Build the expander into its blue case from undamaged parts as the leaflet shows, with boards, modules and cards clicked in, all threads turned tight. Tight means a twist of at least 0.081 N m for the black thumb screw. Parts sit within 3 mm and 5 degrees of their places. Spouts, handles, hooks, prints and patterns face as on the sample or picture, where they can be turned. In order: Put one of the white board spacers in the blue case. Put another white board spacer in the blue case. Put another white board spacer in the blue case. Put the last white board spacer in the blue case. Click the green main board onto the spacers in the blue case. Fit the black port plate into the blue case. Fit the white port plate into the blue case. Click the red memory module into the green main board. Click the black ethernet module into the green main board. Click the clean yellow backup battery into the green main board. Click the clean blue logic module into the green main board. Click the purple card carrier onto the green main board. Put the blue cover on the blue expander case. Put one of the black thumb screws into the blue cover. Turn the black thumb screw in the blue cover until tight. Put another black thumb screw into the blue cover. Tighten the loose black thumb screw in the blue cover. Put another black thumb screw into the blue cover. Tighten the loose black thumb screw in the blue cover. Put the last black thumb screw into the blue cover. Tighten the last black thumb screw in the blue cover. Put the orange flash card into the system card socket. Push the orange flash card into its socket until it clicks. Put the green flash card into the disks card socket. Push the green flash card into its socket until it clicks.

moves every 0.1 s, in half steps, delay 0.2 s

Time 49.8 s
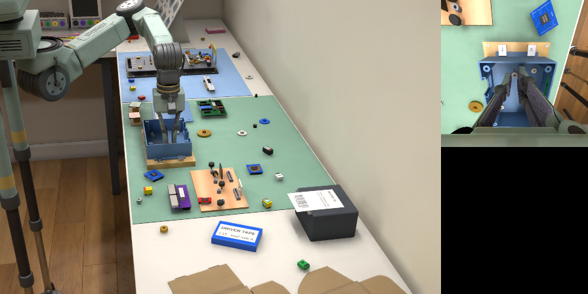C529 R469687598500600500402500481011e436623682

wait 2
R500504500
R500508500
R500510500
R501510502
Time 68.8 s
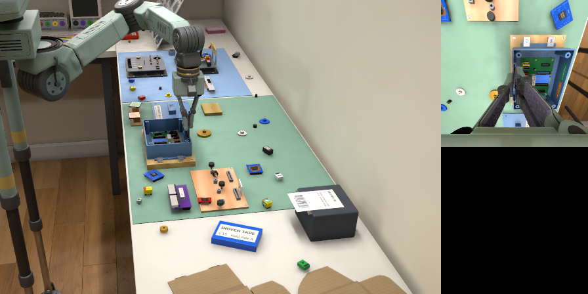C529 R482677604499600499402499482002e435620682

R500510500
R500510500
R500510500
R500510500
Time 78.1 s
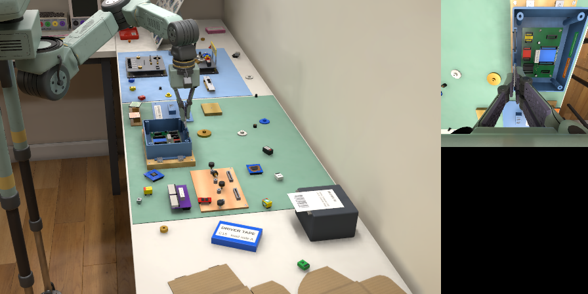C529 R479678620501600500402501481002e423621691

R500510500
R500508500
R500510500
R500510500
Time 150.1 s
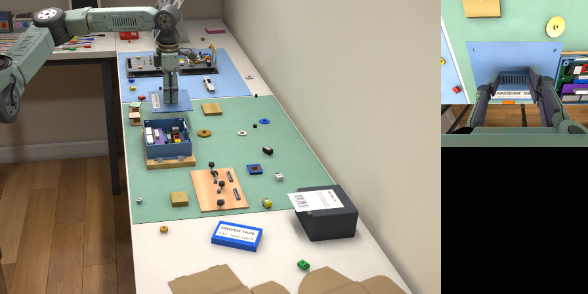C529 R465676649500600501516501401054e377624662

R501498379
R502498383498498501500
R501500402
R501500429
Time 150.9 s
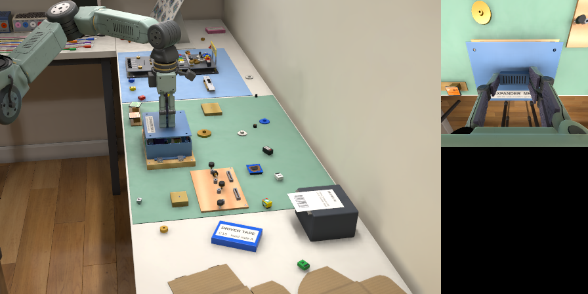C529 R466675609500600500518500402054e389619656

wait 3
R498512501
R498524501
R500520500
hold
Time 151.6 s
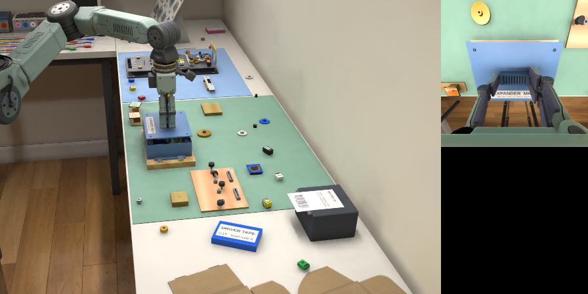C529 R466677609500600500518500402054e389621656

hold
hold
R500500500
R500504500
R500508500500498500500
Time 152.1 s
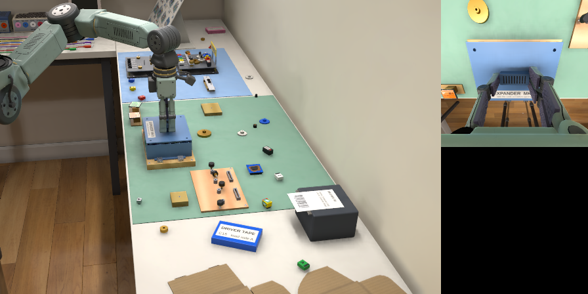C529 R466679609500600500518500402054e389621657

R500510500
R500508500
hold
hold
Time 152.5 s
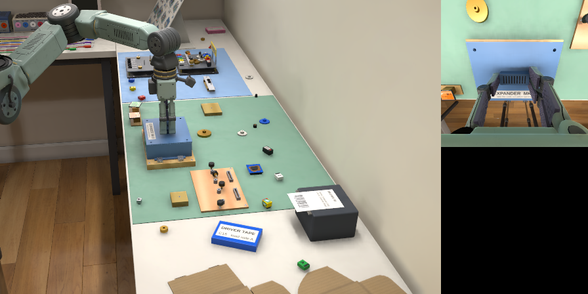C529 R466680609500600500519500402054e389622657

R500500500
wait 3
R500500500500500500510
R500500500500500500507
hold
hold
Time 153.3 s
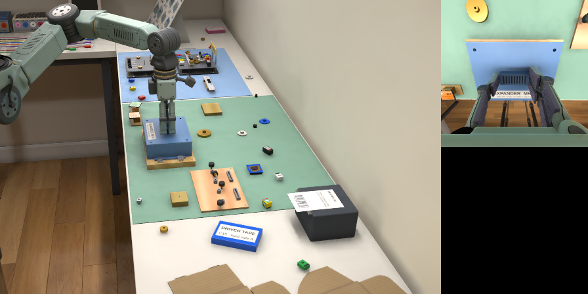C529 R466680609500600500519500402061e389622657

hold
hold
R500484500
R504468495500498500464
R521466462500488500500
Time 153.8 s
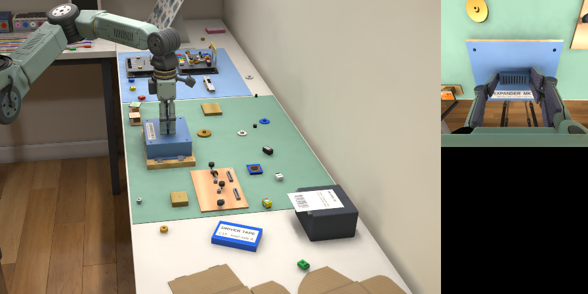C529 R466679609500600500519500402062e389621657

R539474423500476500500e568494464
R553490400500468500500e591510454
R557504389500464500500e594506442
R555514391500464500500
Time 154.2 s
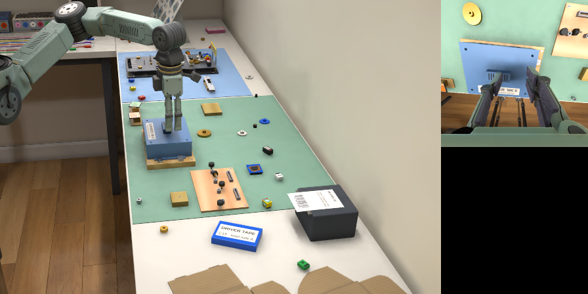C529 R474673595500600500534500406038e402620649

R556516388499464498500
R557516389499464498500
R556518388499462498500
R557520387500462497500
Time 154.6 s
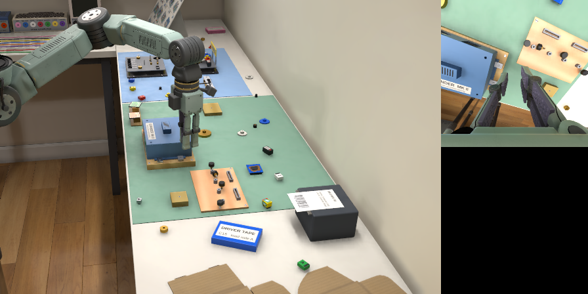C529 R486676571499600500558500419026e420619633

R559520388500464497500
R558518391499464498500
R555518393499464498500
R545516413499472498500
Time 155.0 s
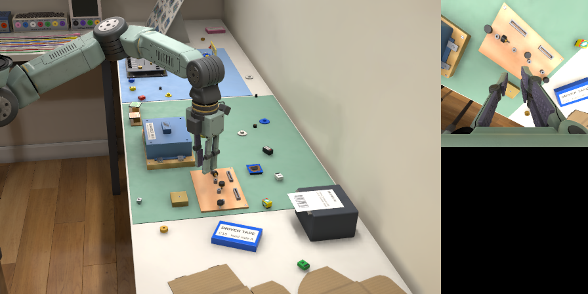C529 R498680547499600500578500438026e435621611

R533512438500480497500
R519506468500488497500
R507502490
hold
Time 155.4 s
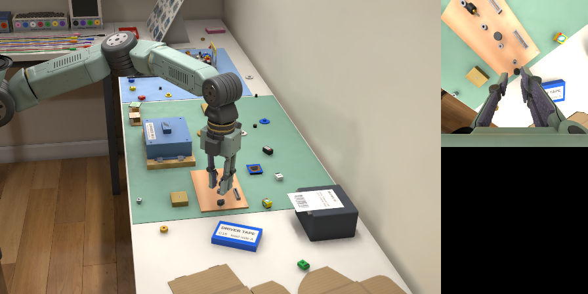C529 R505683532500600500587500451026e441624595

hold
R500500500
hold
hold
R500520500
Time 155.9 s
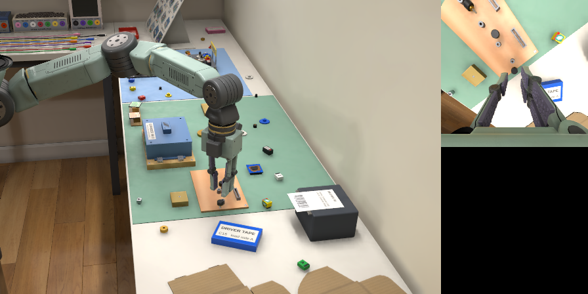C529 R505683532500600500588500452026e440624595

R500538500
R500538500500502503500
R500526500
R500520500500500500500
R500520500
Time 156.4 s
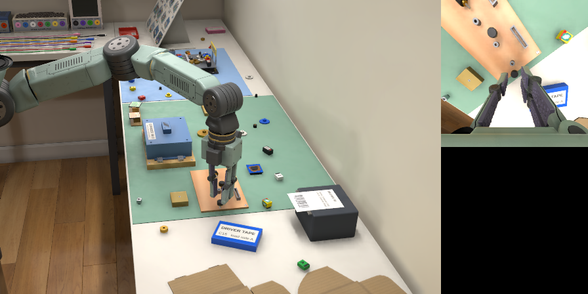C529 R505689532499600500587501451026e441627596

R500512500
hold
hold
R500498500500500500486
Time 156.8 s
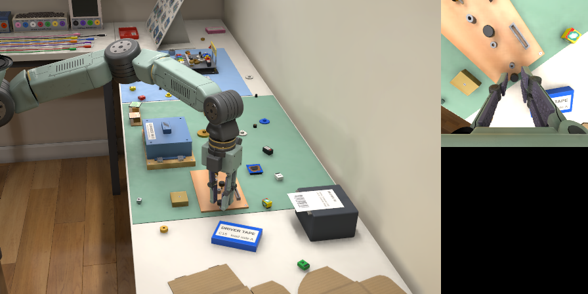C529 R505693532499600500587500451026e442628596

hold
R500500500
hold
hold
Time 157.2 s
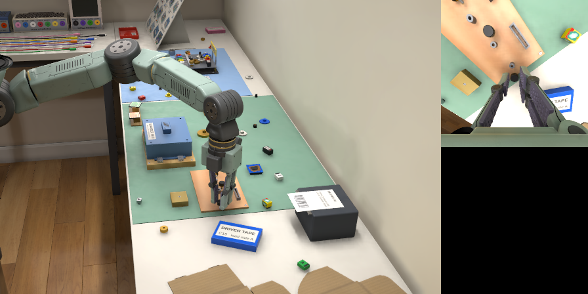C529 R505693532499600500587500451014e442628596

hold
R500482500500500500496
R499464506500496500500
R488454531500484500500
R477452560500468500500
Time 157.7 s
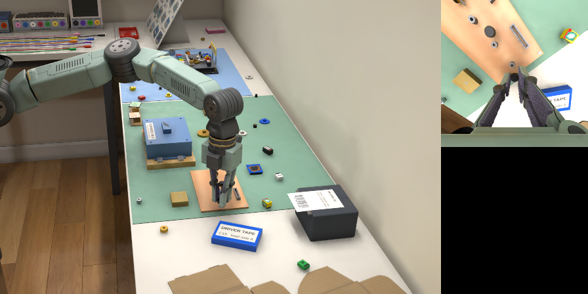C529 R505689533500600500588500452014e441626596

R466460588500452500500e463468583
R460472603500444503500e459490598
R457480610500440503500e452494599
R457480612501438502500e441482592
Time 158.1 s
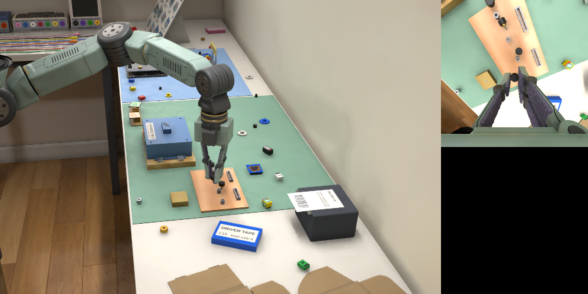C529 R499680550500600499598500482014e434620613

R456478611501438502500e441494587
R457478613501438502500e437500585
R458482614498438501500
R459482608498440501500
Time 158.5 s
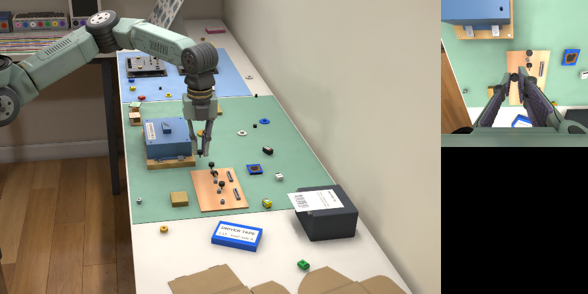C529 R489676574500600500596500528014e420619633

R466486588501452502500
R476492561501466502500
R488498534501480502500
hold
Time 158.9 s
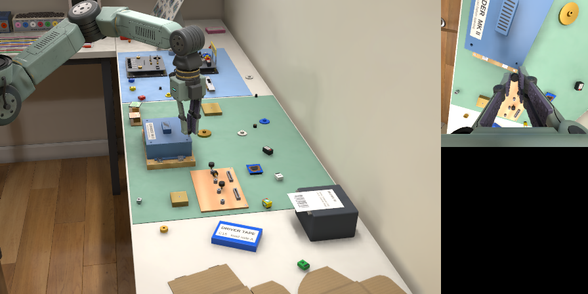C529 R482673593501600499579500561014e407615644

hold
hold
hold
hold
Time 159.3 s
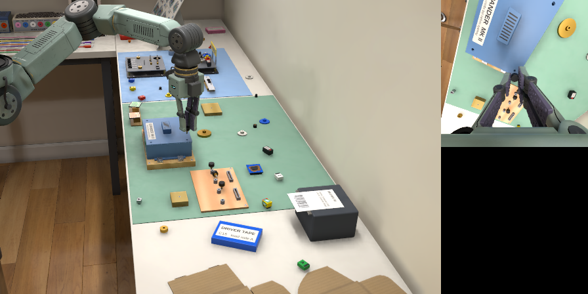C529 R482673594500600500578500563014e406614644

hold
R500508500
R500516500
R500520500
R499518498
R499512498
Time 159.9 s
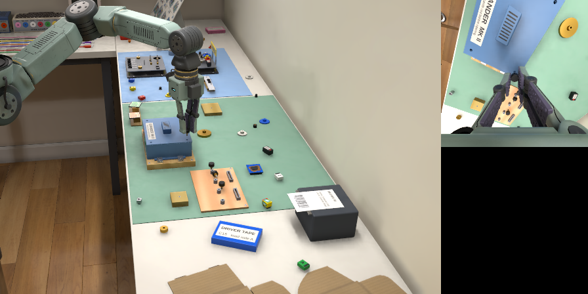C529 R482676594500600500578500563014e406616644

hold
hold
hold
R500502500501500502500
R501506502
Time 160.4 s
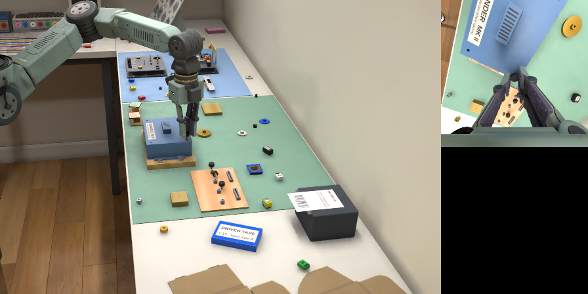C529 R481677594500600499578500563014e406616645

R500510500
R500512500
R500508500
hold
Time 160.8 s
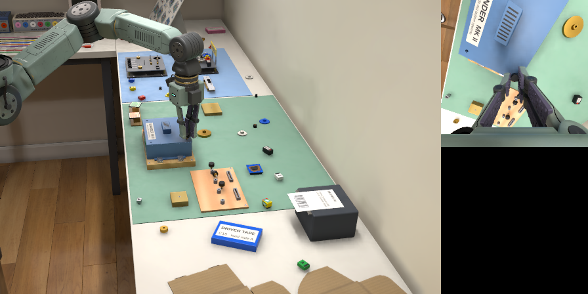C529 R481679594499600500578500563014e407617645

hold
R500502500500546500490
R500502500500594500500
R500502500500610500500e507536510
R501502502500610500500
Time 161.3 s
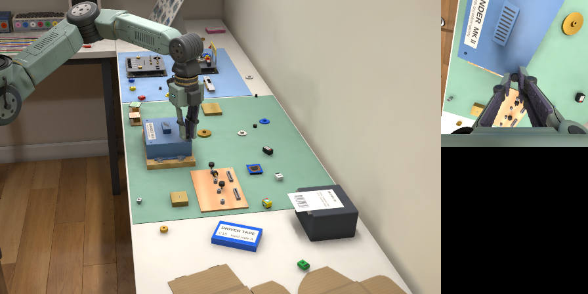C529 R481679594500600500590500543014e407619645

R501502502500610500500
R501502502500612500500
R501502502500612500500
R501500502500612500500
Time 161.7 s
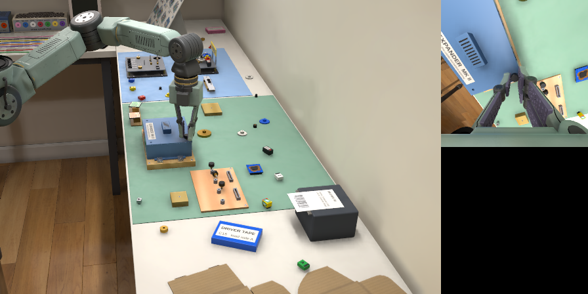C529 R481679594500600501593500462014e409625647

R501500502501608502500
R501500502500612500500
R501500502500610500500
R501500502500610500500e507526502
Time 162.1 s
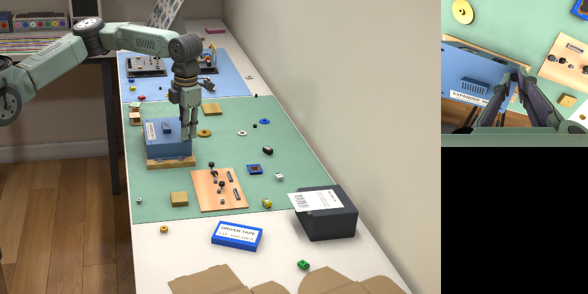C529 R482679595500600500533500406014e409630648

R501500502500612500500
R501500502502610499500
R501500502502610499500e497488500
R501500502500610500500
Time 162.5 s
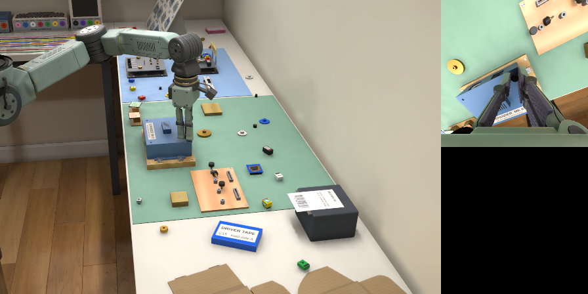C529 R482679595501600500452500412014e411635648

R501500502500610500500
R501500502502610499500
R501500502500610500500e497490500
R503500500500610500500
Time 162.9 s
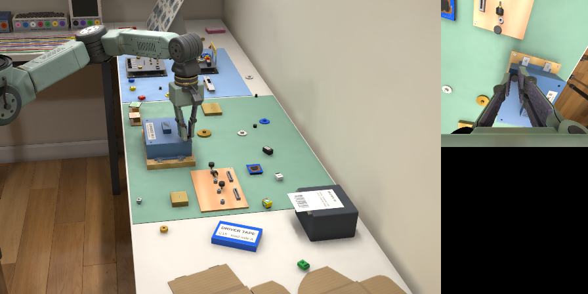C529 R482679594501600499401500487013e411635648

R501500502502610499500
R501500502500610500500
R500500500500612500500e496482498
R500500500500614500500
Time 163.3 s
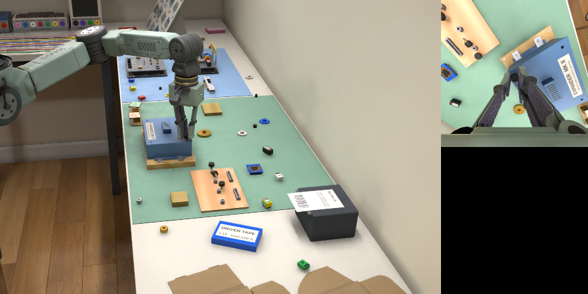C529 R482679594500600499417500556013e411636648

R500500500500612500500
R500500500500612500500
R500500500500610500500
R500500500500602500500
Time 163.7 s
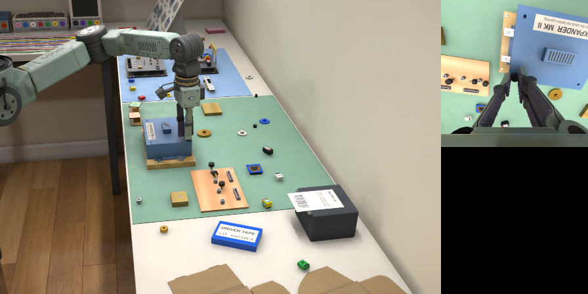C529 R482679594499600499487500599013e411635648

R500500500500566500500
hold
hold
R500500500500500500500
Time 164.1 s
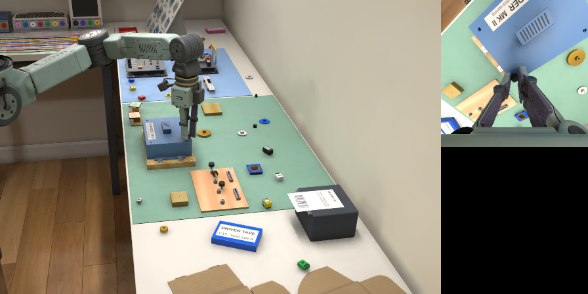C529 R482679594499600500545500589013e412637648

R500500500500500500510
R500500500500496500508
R500500500500486500500
R500500500500448500500
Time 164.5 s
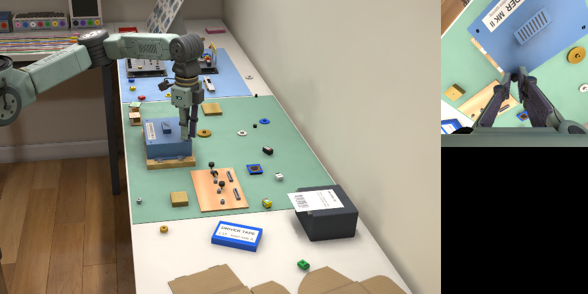C529 R482679594499600500545500589018e412637648

R502500499500410500500
R503500500500392500500
R501502502500392500500
R500500500500390500500
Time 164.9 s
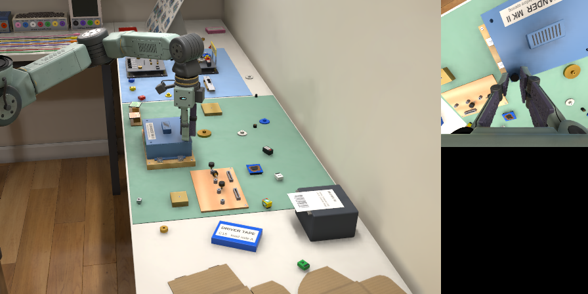C529 R482679594499600500488500599022e411635648

R500500500500390500500
R500500503500388500500
R501500502499390498500
R500500500500390500500
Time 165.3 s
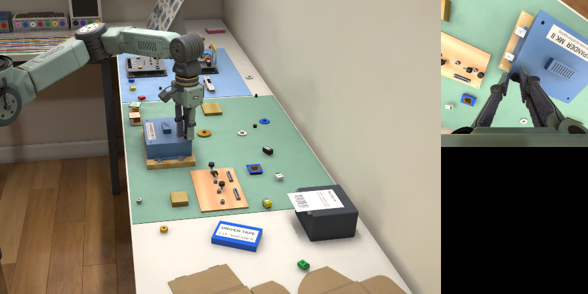C529 R482679595500600499418500558022e410631648

R500500500500390500500
R500498500500390500500
R498500501500388500500
R498500501500390500500
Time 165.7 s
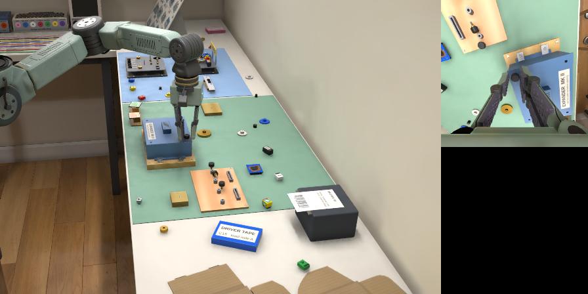C529 R482679595500600499401500489022e408626647

R500500500500392500500
R501500502502388499500e498488497
R500500500500390500500
R497500500500390500500e499494498
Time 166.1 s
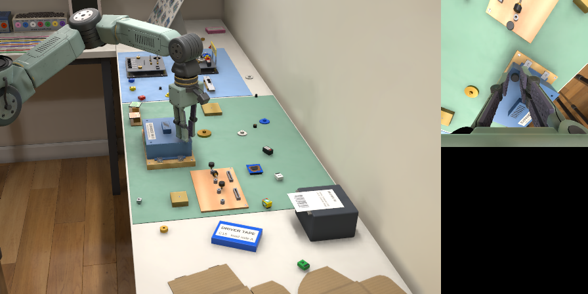C529 R482679595501600500441500419022e407621646

R498498501500388500500e502510503
R500500500500390500500
R500502500500388500500e502500499
R499500498502388499500e501506502
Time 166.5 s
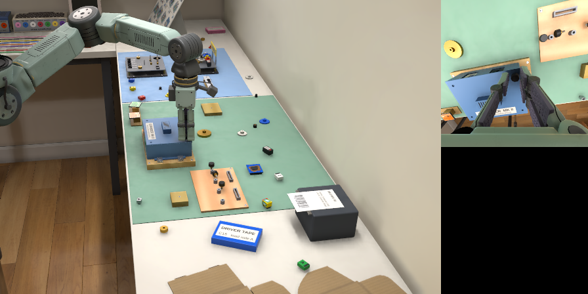C529 R482679595500600500530500405022e407621646

R499500498500388500500
R500500500500392500500e500494497
R500498500500388500500e500502500
R502500499500388500500
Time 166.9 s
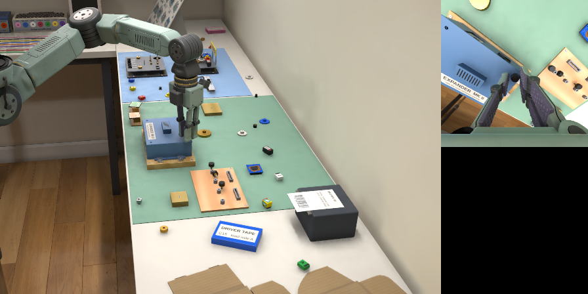C529 R481679595500600501591501458022e407620646

R502500499500388500500
R499500498500390500500
R499500498500396500487e494476492
R500500500500438500500
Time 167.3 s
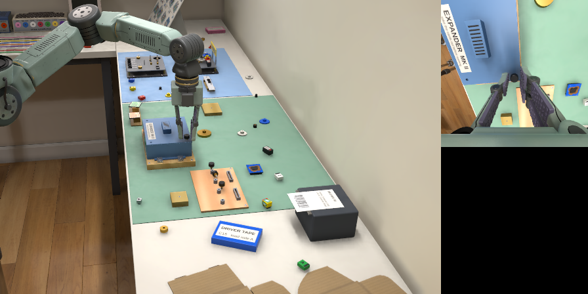C529 R482679594499600500595501530022e407616644

R500500500500492500500
R500500500500548500500
R500500500500590500500
R500500500500610500500
